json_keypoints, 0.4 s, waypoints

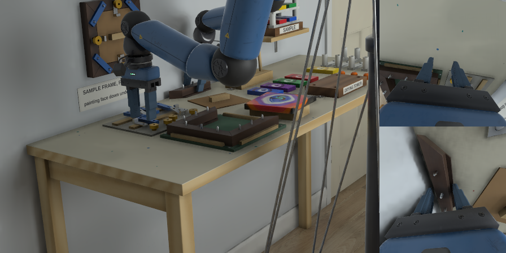R 647 -450 27, 26 6 -96, -95 18 -24, 48. L 487 103 86, 0 0 -100, 98 -18 0, 46. Base. Camera -394 1396 500, 48 -83 -28, -87 -48 -6
{"right": {"points": [616.3, -457.9, 143.0, 679.3, -456.7, 35.4, 614.8, -444.3, 19.1]}, "left": {"points": [486.2, 102.9, 205.9, 518.8, 97.3, 85.9, 454.3, 109.2, 85.8]}, "base": [0.0, 0.0, 0.000]}

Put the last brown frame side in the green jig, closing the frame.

{"right": {"points": [616.3, -457.7, 143.4, 660.6, -453.1, 31.1, 633.3, -447.9, 24.2]}, "left": {"points": [486.2, 102.8, 205.9, 518.8, 97.3, 86.0, 454.3, 109.1, 85.9]}, "base": [-0.1, 0.1, 0.000]}
